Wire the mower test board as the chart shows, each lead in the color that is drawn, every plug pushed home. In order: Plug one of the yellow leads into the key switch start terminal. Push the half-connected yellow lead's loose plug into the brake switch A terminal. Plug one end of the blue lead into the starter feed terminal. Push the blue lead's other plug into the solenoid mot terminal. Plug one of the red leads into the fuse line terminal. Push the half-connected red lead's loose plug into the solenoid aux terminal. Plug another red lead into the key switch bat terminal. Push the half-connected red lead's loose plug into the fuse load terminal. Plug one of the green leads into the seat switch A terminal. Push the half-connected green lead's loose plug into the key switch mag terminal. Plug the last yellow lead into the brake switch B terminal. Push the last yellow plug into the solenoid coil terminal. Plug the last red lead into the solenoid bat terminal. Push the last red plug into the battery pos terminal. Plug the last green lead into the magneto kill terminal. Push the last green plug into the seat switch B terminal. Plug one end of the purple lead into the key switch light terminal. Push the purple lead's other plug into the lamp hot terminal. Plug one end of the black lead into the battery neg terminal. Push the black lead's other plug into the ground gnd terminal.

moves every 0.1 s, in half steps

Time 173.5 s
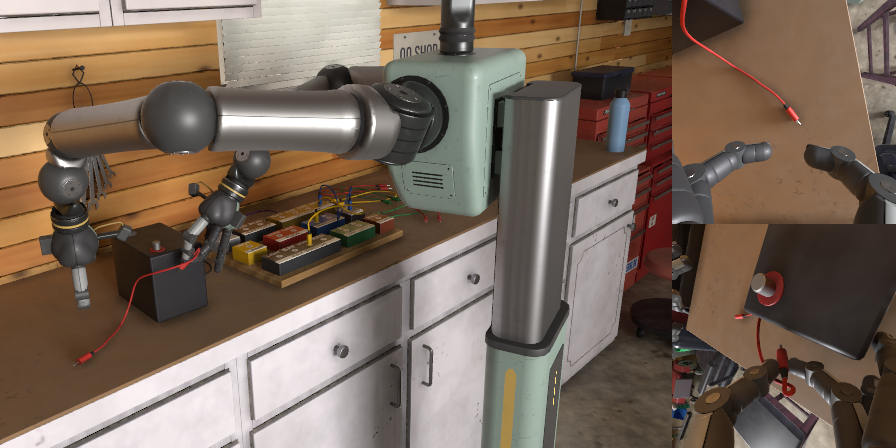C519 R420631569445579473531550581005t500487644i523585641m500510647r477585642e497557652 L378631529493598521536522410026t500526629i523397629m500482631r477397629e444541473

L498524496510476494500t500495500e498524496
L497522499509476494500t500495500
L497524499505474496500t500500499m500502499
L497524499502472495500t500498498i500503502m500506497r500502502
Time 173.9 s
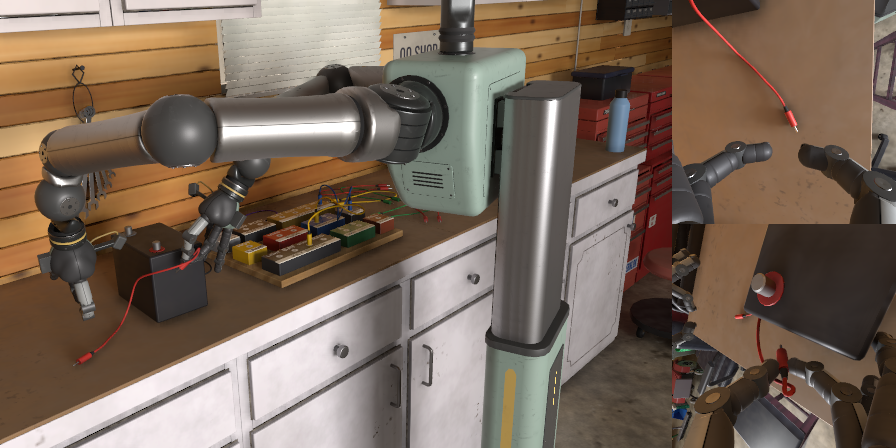C519 R420630569445579473531550581005t500487644i523585641m500510647r477586642e497556652 L377637528492597524554524420022t500522629i523398629m500483630r477397629e444545472

L496522500500472496500t500498500i500500499m500499500r500501500
L496522502498474496500t500498500i500500501m500502500
L498524501496474495500i500498499m500497502r500498498
L498522501494474496500m500498501
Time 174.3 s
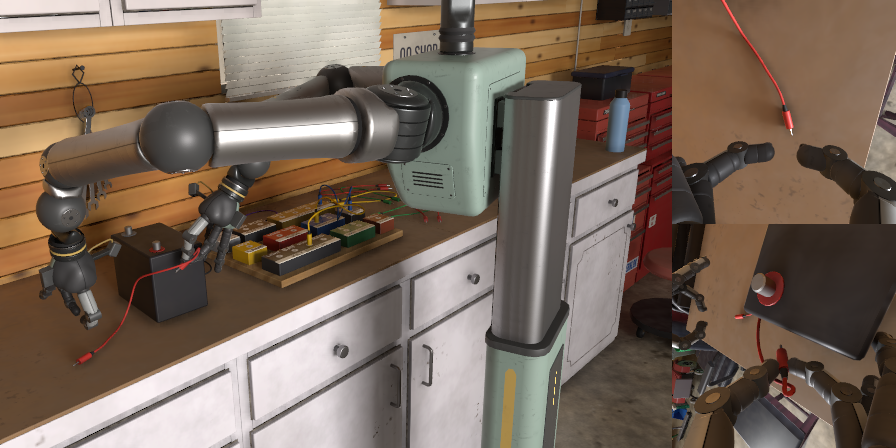C519 R420630569445579473531549581005t500487644i523585641m500510647r477586642e497556652 L376642528492597522569521431019t500520629i523398629m500484630r477401632e442548474

L498522501492474497500
L497520499492474497500
L498522501491474499500
L498520501491476499500
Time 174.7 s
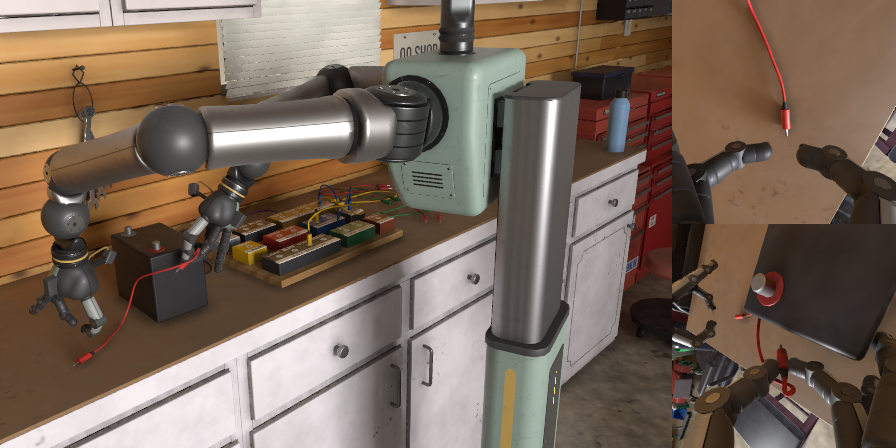C519 R420630569445579473531550581005t500487644i523585641m500510647r477586642e497556652 L374648528490599513583515446020t500520629i523398629m500482631r477399631e440550478

L498518501491478499500
L498514501491482499500
L500510500494488500500
L500504500496492500500
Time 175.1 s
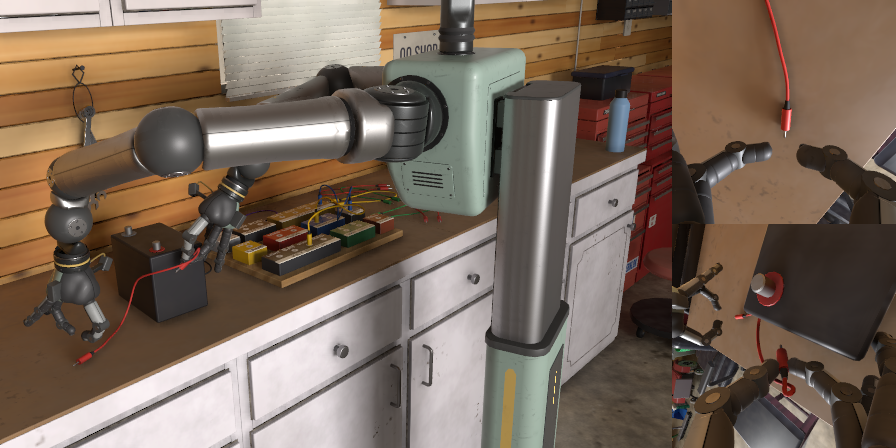C519 R420630569445579473531550581005t500487644i523585641m500510647r477586642e497556652 L373652528490599506589512456021t500520629i523398629m500482631r477399631e438551483

hold
L504500500
hold
hold
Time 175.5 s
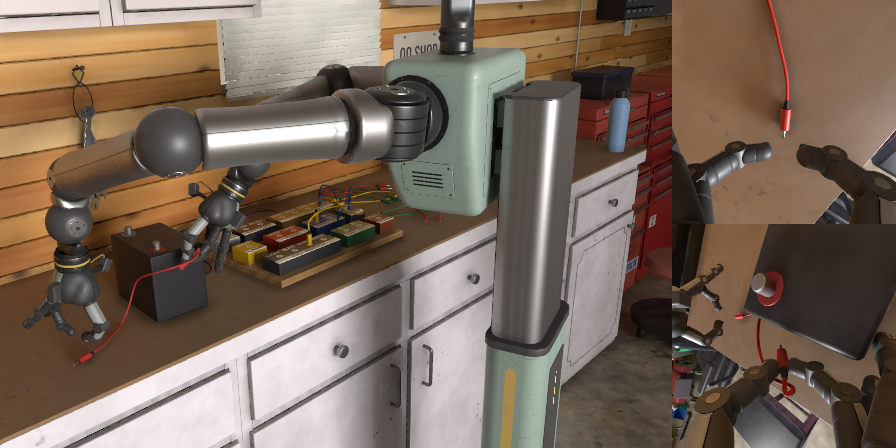C519 R420630569445579473531550581005t500487644i523585641m500510647r477586642e497556652 L373652528490599506589512457021t500520629i523398629m500482631r477399631e437552484

L503504501
L501514502
L498526501e490508519
L498534501
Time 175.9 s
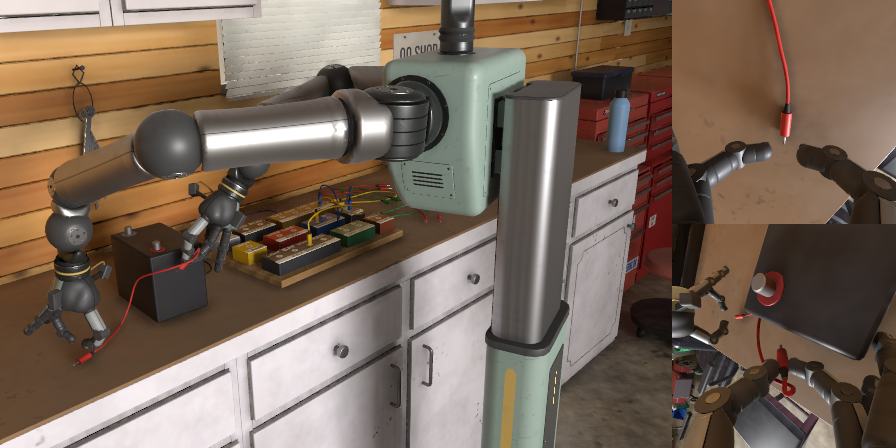C519 R420630569445579473531550581005t500487644i523585641m500510647r477586642e497556652 L373656528490599506589511457021t500520629i523398629m500482631r477399631e437553485

L498536501
L498538501
L499530503
L503520501t500498500m500502500r500498498
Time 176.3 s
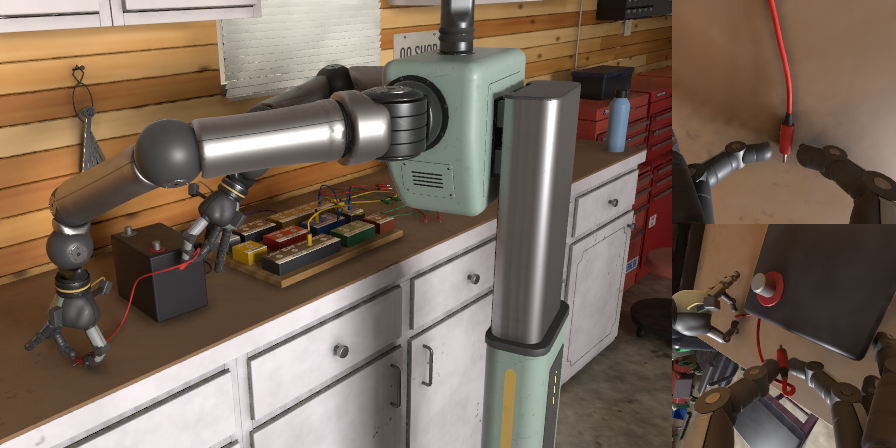C519 R420631569445579473531550581005t500487644i523585641m500510647r477586642e497556652 L372664528490599506589511457020t500520629i523398629m500482631r477399631e436557488

L503510501m500502499r500499499
L502504499t500496499i500502502m500506497r500501500
L503500501t500500501i500500499m500501500r500498498
Lt500498500i500501501m500504499r500498498
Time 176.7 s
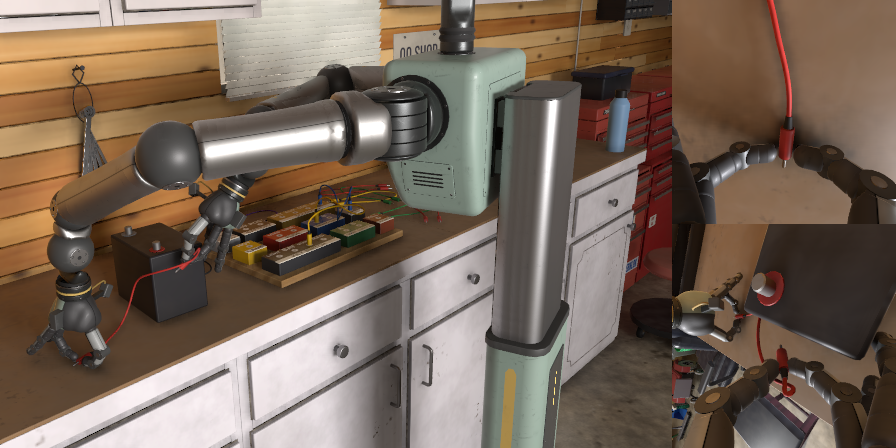C519 R420630569445579473530550581005t500487644i523585641m500510647r477586642e497556652 L372665528490599506589511457014t500518628i523399631m500486629r477402633e436558489

Lt500496499i500503503m500506498r500501500
Lt500493497i500505504m500511494r500504503
Lt500492496i500507506m500512493r500505504
L502498499t500492496i500506505m500510495r500504503
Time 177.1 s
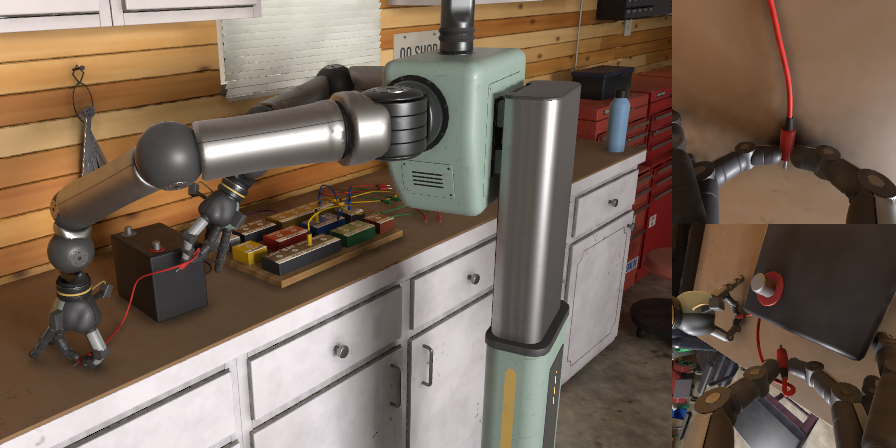C519 R420631569445579473531550581005t500487644i523585641m500510647r477586642e497556652 L372666528490599506589511457006t500514627i523405636m500490628r477408638e435558489

Lt500493497i500507505m500511495
Lr500502501
Lt500492497m500512494
Li500503502
